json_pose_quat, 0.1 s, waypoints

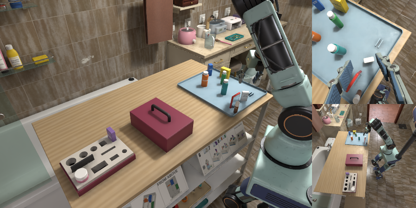R 245 -442 145, 19 -34 -92, -88 -47 -1, 60. Base. Camera 126 610 706, 44 -67 -60, -85 -53 -3
{"arm": {"position": [0.245, -0.442, 0.145], "rotation": [0.100, 0.838, -0.506, 0.175], "gripper": 0.060}, "base": [0.000, 0.000, 0.000]}

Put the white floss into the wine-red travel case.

{"arm": {"position": [0.239, -0.454, 0.134], "rotation": [0.103, 0.838, -0.506, 0.176]}}
